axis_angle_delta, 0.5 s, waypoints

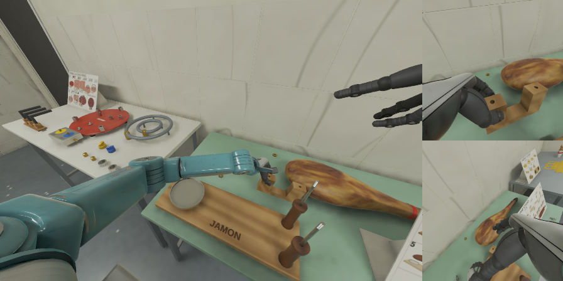R 523 -118 496, 50 56 -67, 36 -83 -42, 96, tips 15 -12 123, 21 106 124, 4 106 125. L 592 -14 129, 5 -53 -85, -99 -10 0, 26, tips 15 -26 124, 20 -66 125, 4 -67 125. Base. Head 26 37. Camera 147 38 616, 72 35 -61, 43 -90 0

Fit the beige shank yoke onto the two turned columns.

right position: 0.0 0.0 0.0
left position: 1.1 3.9 18.3; rotation: -0.13 -0.07 0.99 17.3; gripper: 1.1; thumb: 0.3 -3.3 -1.2; index: 0.0 2.2 -0.8; middle: 0.1 1.1 -0.4
base: 0.0 0.0 0.0
head: -0.1 0.0
